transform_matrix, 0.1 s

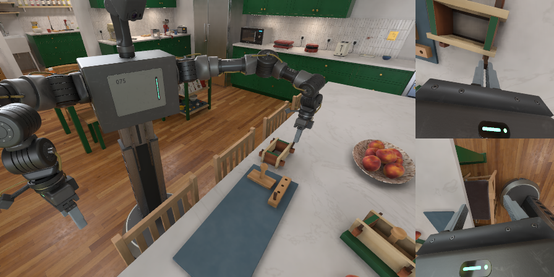R 453 -329 173, 15 6 -99, -90 -40 -16, 80. L 504 636 98, 6 -21 -98, -27 94 -21, 7. Base. Camera 936 -208 667, -68 47 -56, 56 83 1
right matrix: 0.406 -0.902 0.146 0.453 -0.914 -0.401 0.064 -0.329 0.001 -0.160 -0.987 0.173; gripper: 0.080
left matrix: -0.961 -0.269 0.058 0.504 -0.275 0.939 -0.206 0.636 0.001 -0.214 -0.977 0.098; gripper: 0.007
base: 0.000 0.000 0.000

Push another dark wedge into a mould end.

left matrix: -0.961 -0.269 0.059 0.503 -0.275 0.939 -0.206 0.637 0.000 -0.215 -0.977 0.095; gripper: 0.000
